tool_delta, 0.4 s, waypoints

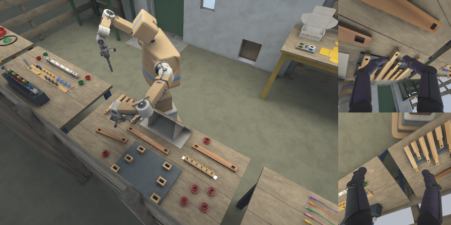R -541 1009 1313, 0 100 0, 38 0 -93, 126, tips 0 -74 146, 0 74 147. L -455 1230 887, -25 91 34, -97 -26 0, 37, tips 0 27 146, 0 -26 147. Base. Camera 2200, -3 79 61, 100 4 0

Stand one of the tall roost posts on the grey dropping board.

R500499500500500500500 L408479552537482533501t500500500i500500500
